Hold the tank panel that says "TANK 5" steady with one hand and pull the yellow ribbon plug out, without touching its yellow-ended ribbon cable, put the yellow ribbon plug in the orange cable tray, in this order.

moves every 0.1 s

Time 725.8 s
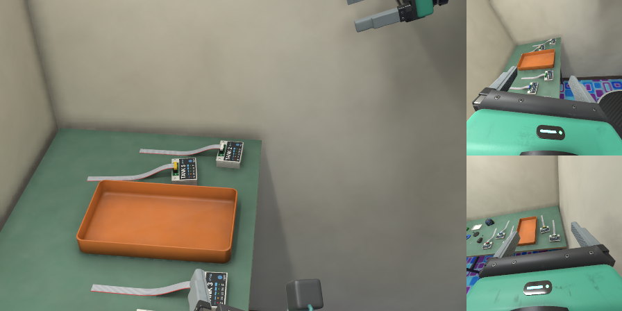C539 R556602479406535503504502600110e688615442 L507624342485538591590543497110e602602259

R502499500 L501499500
L501499502499501502500
L501499505498502505500
L500499512496505510500
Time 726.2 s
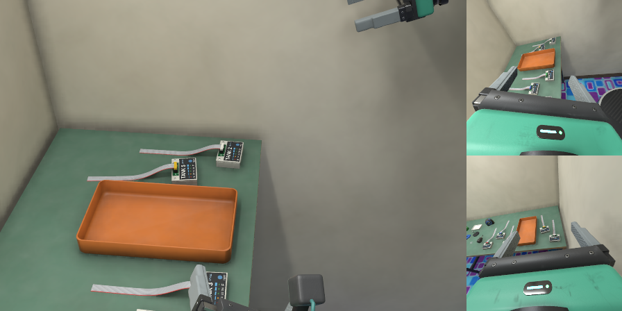C539 R557602479406535503504502600110e688615442 L506624343485539591589545495110e602602259

L498499519493509515500
L496498527490514522500
L495499534488517527500
L495499540486520532500
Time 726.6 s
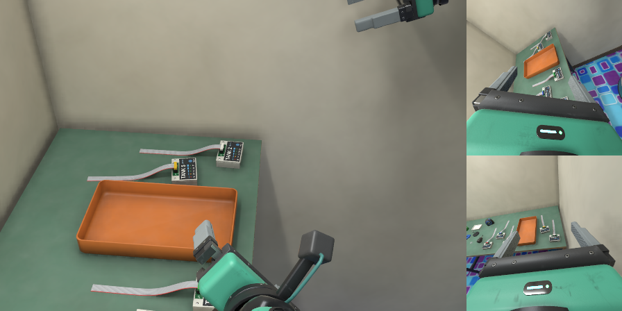C539 R556602479406535503504502600110e688615442 L504624356489548587565570470110e593603260

L495498543485522534500
L494498544485524534500
L494498544485525534500
L493498544485526534500
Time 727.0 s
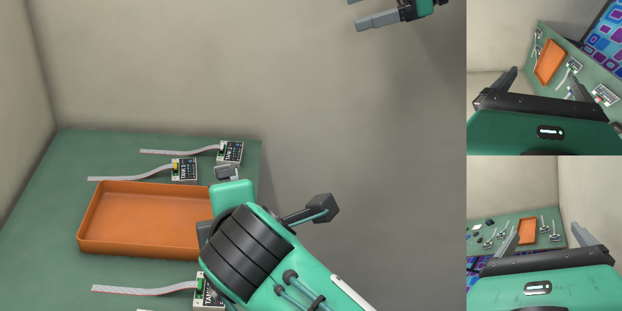C539 R556602479406535503504502600110e688615442 L502624372491559580517580442110e573602264

L493498543485527533500
L493498542485527531500
L494498543484528531500
L494498543484528530500e448491535
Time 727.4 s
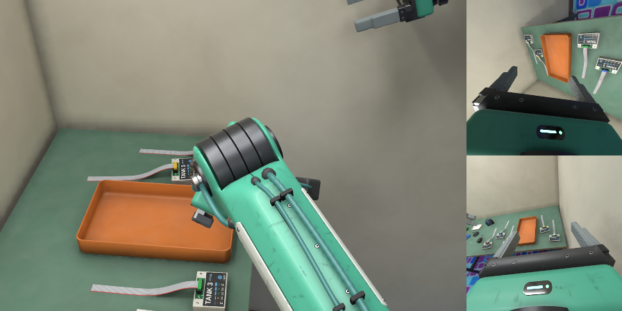C539 R556602479406535503504502600110e688615442 L498624390490572569457559432110e550598272

L493497543484529529477e451491540
L493497543483530528500e454490546
L492497543482531528500e458489550
L492497542481532527500
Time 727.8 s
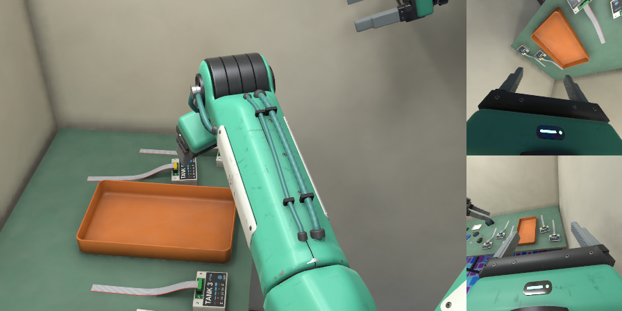C539 R556602479406535503504502600110e688615441 L494623411483583553411511455087e531594291

L492497542480532526500
L492496543479532525500
L493496543479532523500
L492496542478532522500
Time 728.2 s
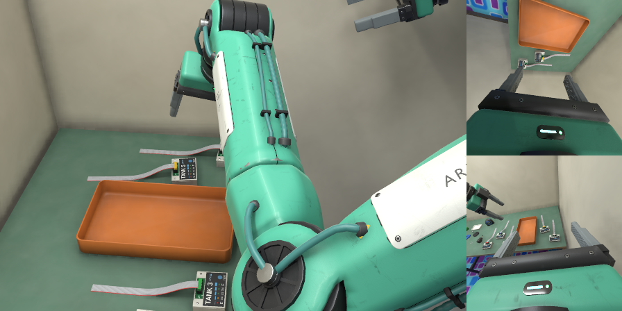C539 R556602479406535503504502600110e688615441 L490623429474589537404471503087e519589314

R501499499 L492496542476533521500
L492495542475533520500
L492495542474533518500
L491495542473533517500
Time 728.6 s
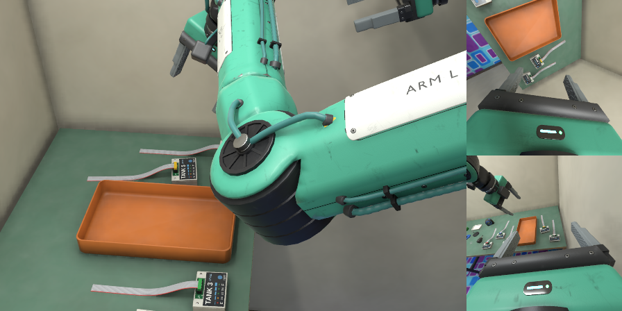C539 R556602479406535503504502600110e688615441 L486622446462591518430459558087e514580340

L491495542472533516500
L492495541471532514500
L492494540471530512500
L493494535475526510500
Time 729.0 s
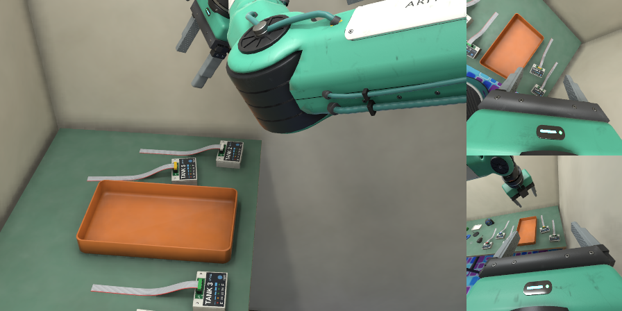C539 R556602479406535503504502600110e688615441 L482620462450587503466477591087e517568367

L495496528479521507500
L497498519485515505500
L499498512491510503500
L500499505495506501500
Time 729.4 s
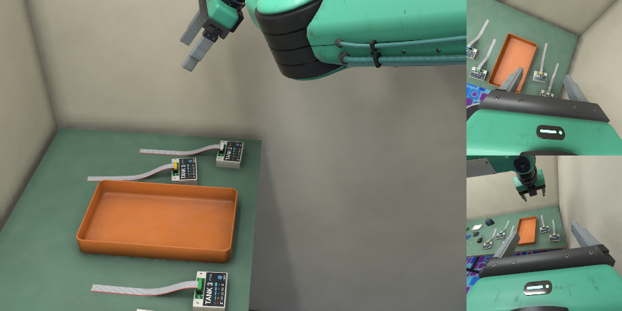C539 R557602479406535503504502600110e688615441 L480619471443582495489499599087e525561382

L500499501
hold
hold
hold
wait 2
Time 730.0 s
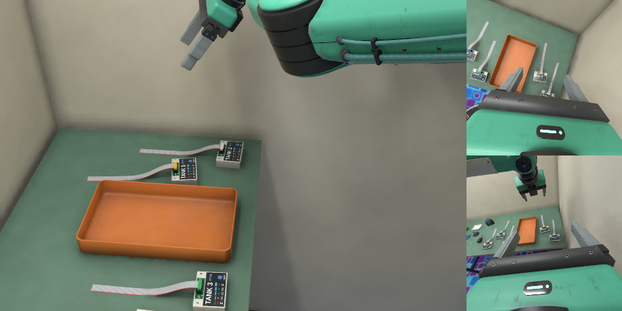C539 R557602479406535503504502600110e688615441 L480619472443582495492500600087e525561383

L502498497
hold
hold
R501499499
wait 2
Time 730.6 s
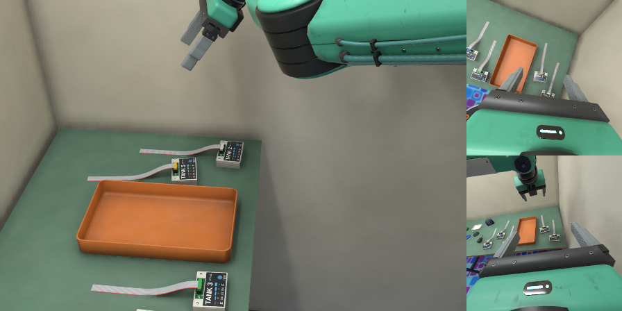C539 R557602479406535503504502600110e688615441 L480619472443582495491500600087e525561382

R501501499 L501501499
R501506499e498506501 L501506498e503506504
R501511499e498513501 L501511498e503513503
R500516499e497518502 L501516498e502518503
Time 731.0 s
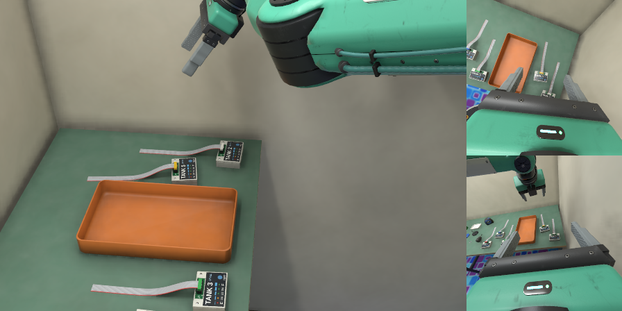C539 R557605479406535503504502600110e688618441 L481623471443582495491500600087e525564382

R500519499e498520502 L500520499e503519504
R500525499e499522501 L500524499e504522505
R501527499e500522500 L501526499e505524505
R501524498e499521500 L502523499e504523504
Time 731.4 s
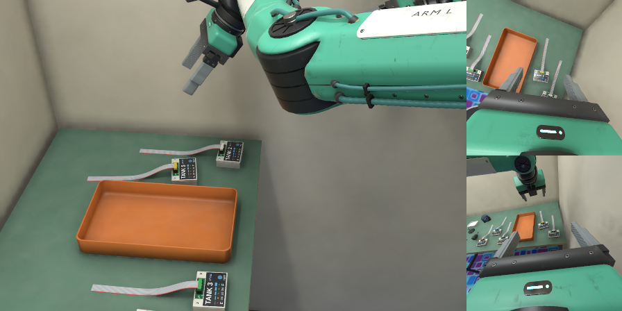C539 R557616479406535503504502600110e689627441 L480634472443582495491500600087e525573383

R501521498e499521501 L501521499e503521504
R501519499e498521502 L501519499e503520504
R501521499e498521502 L501521498e503521504
R500520499e498521502 L501519499e503521503
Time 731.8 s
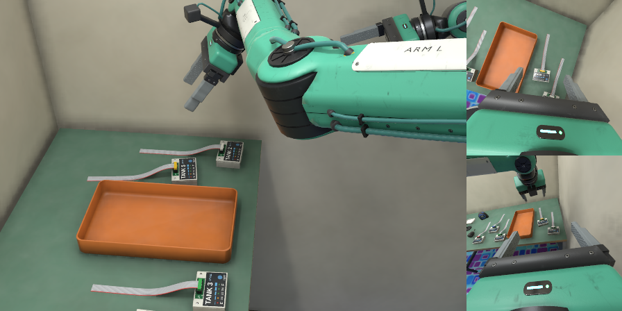C539 R557624479406535503504502600110e689636441 L481641472443582495491500600087e526582383

R500521499e498521501 L501520498e503522503
R501519500e498520501 L501519499e503521503
R501519499e498520501 L500519498e503520504
R501518499e498520502 L500518499e502519504
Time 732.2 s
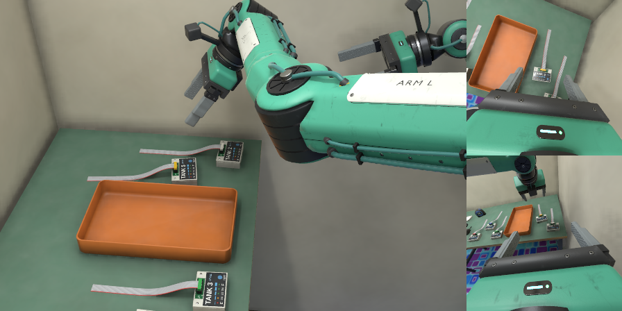C539 R557634479406535503504502600110e689645441 L480651471443582495491500600087e526591383

R500520499e498521502 L501519499e502520504
R500521499e498522501 L501521499e503522504
R500522499e498522501 L501522499e503522504
R501521499e499521501 L501521499e503522503
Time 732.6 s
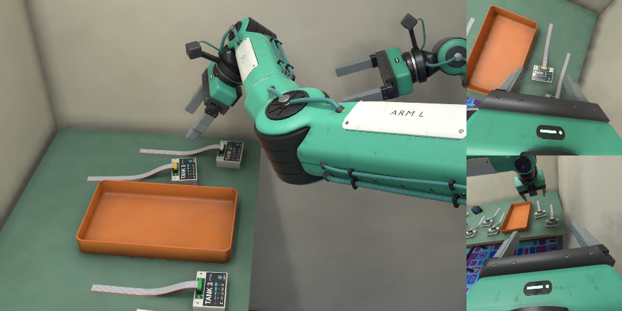C539 R556642479406535503504502600110e688654441 L481659472443582495491500600087e526600383

R501520499e499521501 L501519499e503521503
R501519499e498521501 L501519498e502521503
R501519499e498521501 L501519498e502520503
R500521499e498521501 L500521499e503521504
